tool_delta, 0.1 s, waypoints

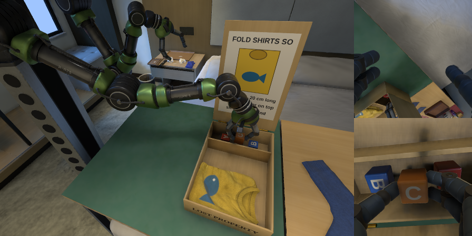R 211 536 475, 3 100 6, -93 1 38, 29, tips 0 -23 144, 12 24 146, -12 24 146. L -28 333 870, 42 91 -1, 80 -37 47, 84, tips 0 51 145, 12 -50 147, -12 -50 147. Base. Camera 607, -5 66 75, 100 7 0

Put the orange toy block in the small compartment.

R501500524501500500485t500520493i500481493m500481494 L500500500501500502499t500500500i500500500 B500500500
